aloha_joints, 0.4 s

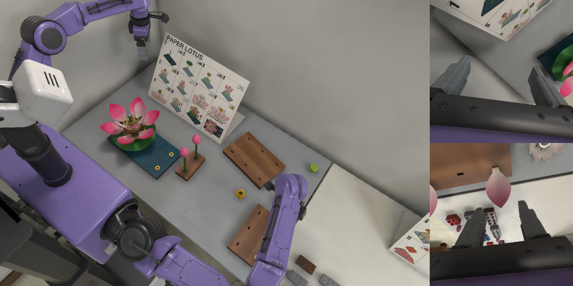R joints 119 91 60 107 -69 -116 144, 424 -539 118, 0 -30 -95, 100 -1 0, 53. L joints 136 11 12 60 11 -93 159, 620 276 258, 0 0 -100, -80 -59 0, 94. Torso joints 647. Base. Camera -4 -458 1085, 46 26 -85, 59 -80 7
[2.381, 0.193, 0.210, 1.054, 0.198, -1.630, 2.780, 1.00, 2.076, 1.592, 1.056, 1.860, -1.206, -2.024, 2.513, 0.57, 0.647, 0.000, 0.000, 0.000]

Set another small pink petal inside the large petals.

[2.380, 0.193, 0.210, 1.053, 0.198, -1.631, 2.780, 1.00, 2.065, 1.592, 1.043, 1.858, -1.232, -1.992, 2.504, 0.57, 0.647, 0.000, 0.000, 0.000]
